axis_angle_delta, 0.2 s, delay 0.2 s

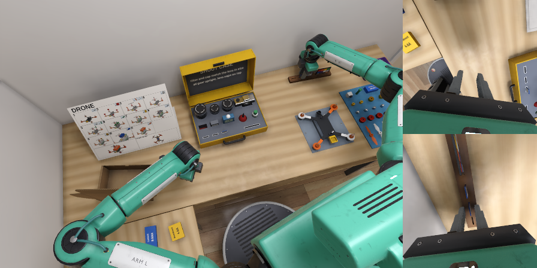R 661 -548 38, 0 0 -100, -94 33 0, 22. L 462 196 152, 0 0 -100, 70 -71 0, 32. Base. Camera 189 226 1097, 39 -14 -91, -49 -87 -8

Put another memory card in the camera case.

right position: 0.0 -0.1 -0.1; gripper: 0.0
left position: 0.0 0.0 0.0
base: 0.0 0.0 0.0
